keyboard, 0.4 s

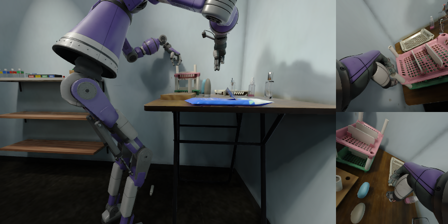R 285 -112 912, 0 100 0, 36 0 93, 24, tips 15 27 124, 24 66 125, 7 66 125, -10 40 66. L 66 -189 1309, 4 100 -1, -99 4 -12, 17, tips 15 -29 124, 23 -61 123, 6 -62 123, -10 -40 66. Base. Camera 806, 0 16 99, 100 0 0

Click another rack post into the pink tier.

L> z15 index 1 -6 2 middle 0 -4 2
